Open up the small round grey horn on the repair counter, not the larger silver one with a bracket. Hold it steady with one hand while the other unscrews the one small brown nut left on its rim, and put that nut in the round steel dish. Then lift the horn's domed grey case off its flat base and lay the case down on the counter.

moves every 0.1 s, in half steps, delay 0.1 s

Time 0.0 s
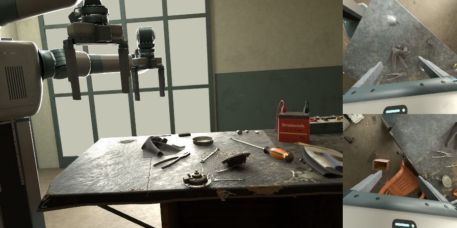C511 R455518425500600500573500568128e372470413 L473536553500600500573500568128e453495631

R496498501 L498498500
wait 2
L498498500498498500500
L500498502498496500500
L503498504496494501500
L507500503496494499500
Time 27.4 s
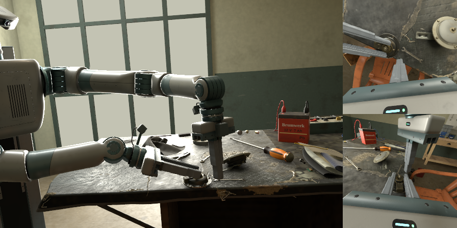C511 R516584451593535508509500400030e370559427 L529587443504600492585500552000e475517517

L475520479493564497500
L481520488493542497500
L489514494
L493506497498510498500
hold
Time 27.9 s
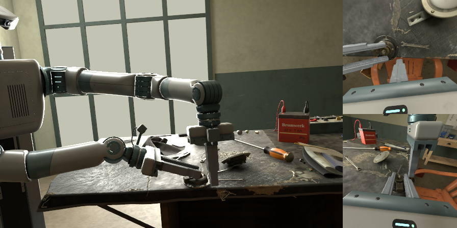C511 R516584451593535508509500400030e370559427 L525590439502599487599500514000e475519518

hold
hold
L489500496507476503500
L480500494513452503500e482490453
L467500489520434506500e470488437
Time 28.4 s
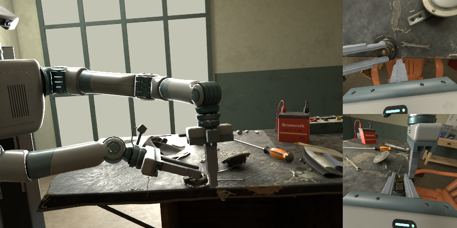C511 R516584451593535508509500400030e370559427 L525590439502599488599500517000e475520518

L461500490520434506500e471490439
L465500501513452505500
L476498511509472502500
L494498520
L511500522
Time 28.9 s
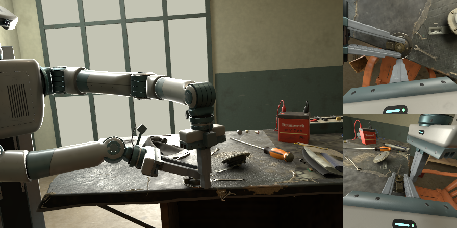C511 R516584451593535508509500400030e370559427 L519590438501600499587499549000e472518511

L521500524
L530500526
R495520497 L530500518
L520500506
L503500493
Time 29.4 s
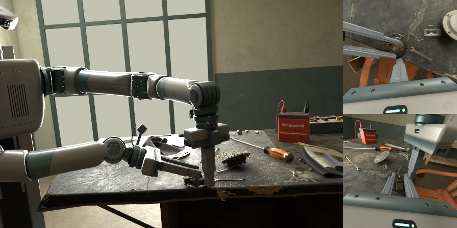C511 R516584451593535509509500400030e370558427 L523590441501600498587500550000e472518511

R496520499 L484498481
L473498479
L468498484
L473500495
L479500508
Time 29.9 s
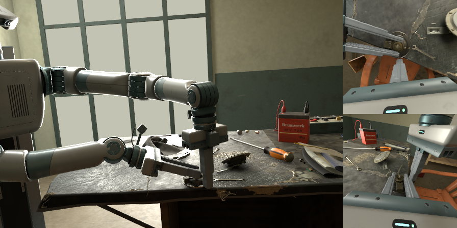C511 R516584451593535509509500400030e370558427 L520590438501600499587499550000e470518508

L496500519
L510500520
L521500524
L530500526
R495520497 L530500516
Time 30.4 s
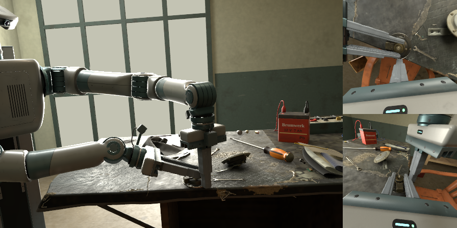C511 R516584451593535509509500400030e370558427 L520590439501600498587500549000e472519512

L522500506
L502498491
L484498481
R496518499 L471498479
L468498484500500500500
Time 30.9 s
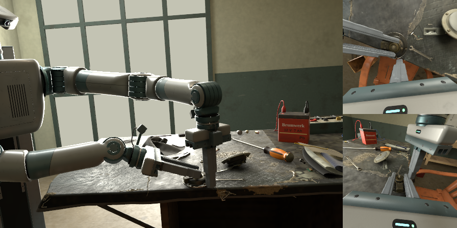C511 R516584451593535509509500400030e370558427 L523590439501600499587499550000e470518508

L471498496e506498511
L479498508
L496498519
L511500522
L523500524
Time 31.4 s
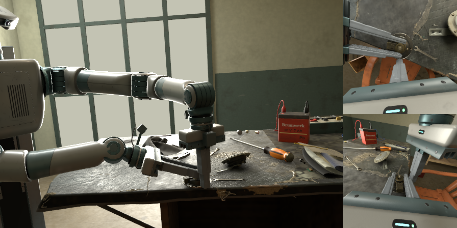C511 R516584451593535509509500400030e370559427 L519590439501600498587500550000e472518511

L530500524
R495518497 L530500516
L520500506
L502500491
L484498481
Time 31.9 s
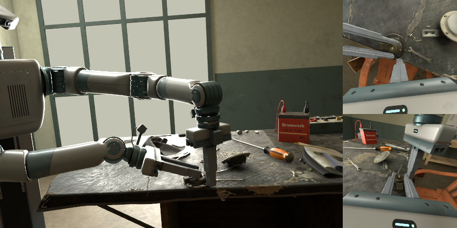C511 R516584451593535509509500400030e370558427 L524590441501600499587500550000e471518510

R496518499 L473500479
L468500484
L471500496
L479498508
L496498519
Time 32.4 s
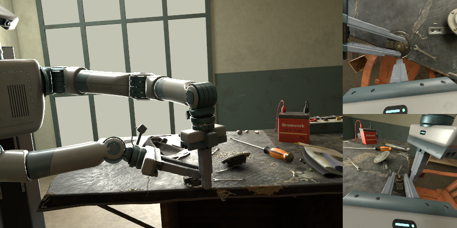C511 R516584451593535509509500400030e370558427 L519590438501600499587499550000e471518509

L511498522
L523500522
R495518497 L530500524
L530500516
R495518495 L520498506
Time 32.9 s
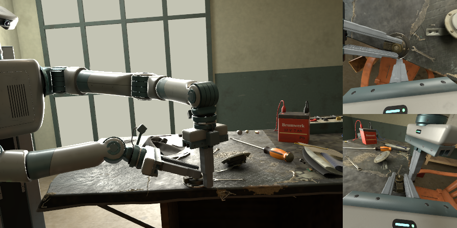C511 R516584451593535509509500400030e370558427 L522590440501600498587500550000e472518511

L502498489
R495518497 L484498481
L471498479
R496518499 L468498484
L473498495
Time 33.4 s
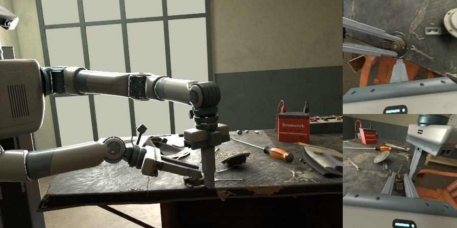C511 R516584451593535509509500400030e370559427 L522590439501600499587500550000e470518508

L479498508
L495500517e508498519
L510500520
L521500522
R495518497 L530500524
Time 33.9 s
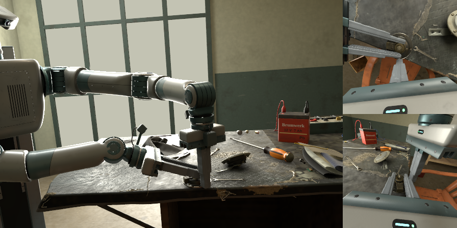C511 R516584451593535509509500400030e370559427 L519590439501600498587500550000e472518512

L528500517
R495518495 L520500506
L502498491
L483498479
R496518499 L473498479
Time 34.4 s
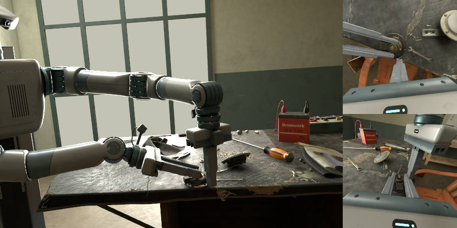C511 R516584451593535509509500400030e370559427 L524590440501600499587500550000e471518509

L468498484
L471498496
L479498508
L495500517
L510500520
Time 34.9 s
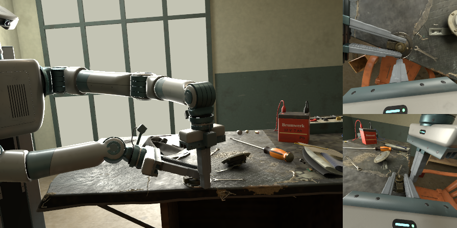C511 R516584451593535509509500400030e370559427 L519590439501600499587499550000e472518510

R495518497 L523500522
L532500524500502500500
L532500516497518496500
R495518495 L527498502493536495500
L517496492486556493500
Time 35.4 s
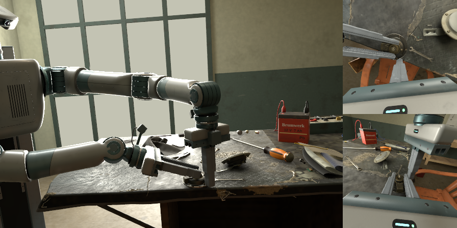C511 R516584451593535509509500400030e370559427 L523590441501600497589500546000e472518512

R495518497 L510496488482566493500e512504528
Re506490499 L505496493485554495500
R496518499 L502498498489536496500
hold
hold
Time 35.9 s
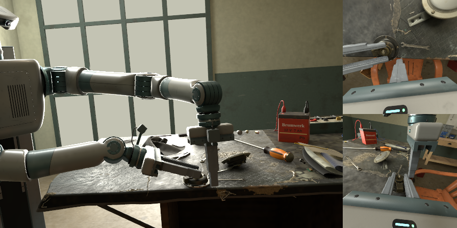C511 R516584451593535509509500400030e370558426 L525590440502599487599500514000e475519517

L498498500498502500500
R495518497
L498498500
hold
hold
L489500496509474502500
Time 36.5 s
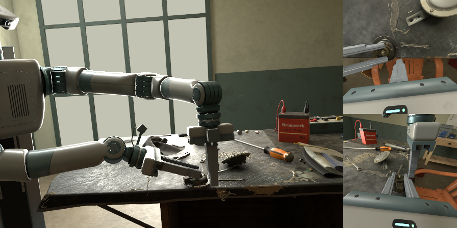C511 R516584451593535509509500400030e370558426 L526590440502599486599500512000e475519519

L478500492515448503500
L465500487520432506500
L459498488520432506500
L463498500513450505500
L476498511
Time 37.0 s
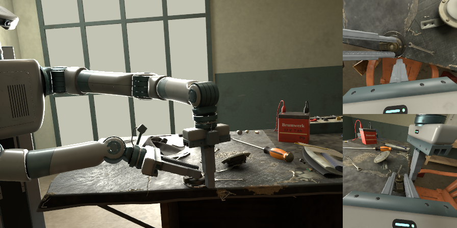C511 R516584451593535509509500400030e370558426 L522590438502600495592500540000e472518512

L494500522
L511500524
L521500524
L530500526
R495518495 L528500519
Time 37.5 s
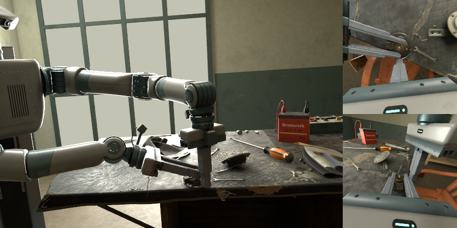C511 R516584451593535509509500400030e370558426 L520590439501600497586501551000e473518512

R495518495 L520500508
L502498491
L486498481
R497518496 L473498477
L468498482
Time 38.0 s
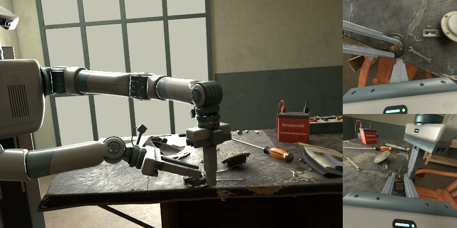C511 R516584451593535509509500400030e370558426 L523590440501600498586500551000e471518509

L471500496e506500509
L480500510e512498518
L496500519
L510500520
L521500524
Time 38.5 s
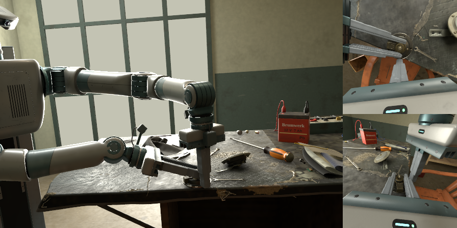C511 R516584451593535509509500400030e370557426 L519590439501600498586500551000e472518512

L530500524
R495518495 L528500519
L519498504
L502498491
L486498481
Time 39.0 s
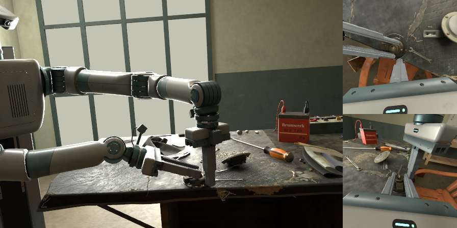C511 R516584452593535509510500400030e370557426 L524590441501600498586500551000e472518511

R497518496 L471500479
L468500484
L471500496
L481498508
L495498517
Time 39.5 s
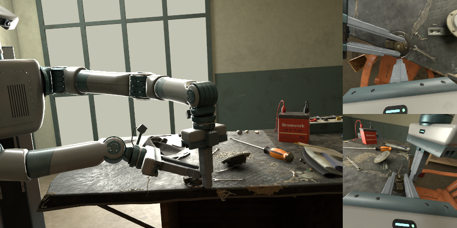C511 R516584452593535509509500400030e370557426 L520590438501600499586500551000e471518510

L510498520
L521500524
R495518495 L530500526
L530500518
L522498506
